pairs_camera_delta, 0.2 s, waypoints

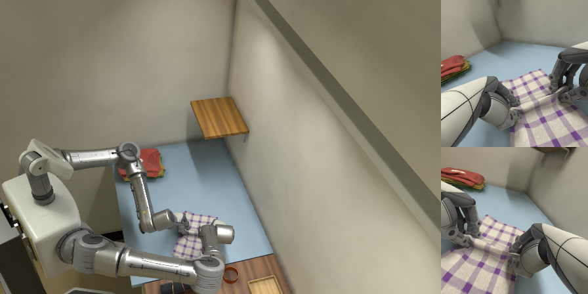R -50 410 1927, -36 65 67, 21 -64 74, 0, tips 18 46 132, 28 60 135, 6 62 136, -11 55 131. L -163 391 1934, 21 79 58, -8 61 -79, 0, tips 18 -47 133, 28 -60 136, 6 -60 134, -11 -55 132. Base. Camera 2435, 7 -73 -68

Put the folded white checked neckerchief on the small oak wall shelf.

R: position x=+0 y=+0 z=+0 rotation rx=+0.1 ry=+0.0 rz=+0.0 thumb thumb_x=+3 thumb_y=+27 thumb_z=-13 index index_x=-6 index_y=-18 index_z=-8 middle middle_x=+0 middle_y=-12 middle_z=-5 ring ring_x=+0 ring_y=+0 ring_z=+0 | L: position x=+0 y=-1 z=-1 thumb thumb_x=+3 thumb_y=-28 thumb_z=-14 index index_x=-6 index_y=+19 index_z=-8 middle middle_x=+0 middle_y=+8 middle_z=-4 ring ring_x=+0 ring_y=+0 ring_z=+0 | base forward=+0 left=+0 turn_left=+0.0
